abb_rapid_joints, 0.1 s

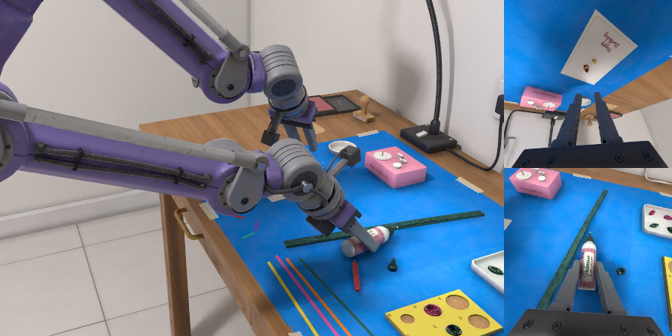R joints -46 70 108 3 44 166, 544 468 771, 38 54 -75, 82 -57 0, 29. L joints 40 34 130 -24 60 54, 378 660 837, 5 59 -80, -100 8 0, 24. Torso joints 289. Camera 670 -362 1339, -33 82 -47, 93 37 0
T_ROB_R: MoveAbsJ [-45.5,70.1,108.5,3.3,44.2,166.4], vmax, fine, tool0;
T_ROB_R: g_MoveTo 29.0;
T_ROB_L: MoveAbsJ [39.9,33.9,130.0,-24.1,60.1,54.5], vmax, fine, tool0;
T_ROB_L: g_MoveTo 23.5;
Set_torso [288.8];

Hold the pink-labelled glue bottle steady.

T_ROB_R: MoveAbsJ [-45.6,69.8,108.2,3.3,44.2,166.4], vmax, fine, tool0;
T_ROB_R: g_MoveTo 26.0;
T_ROB_L: g_MoveTo 24.3;
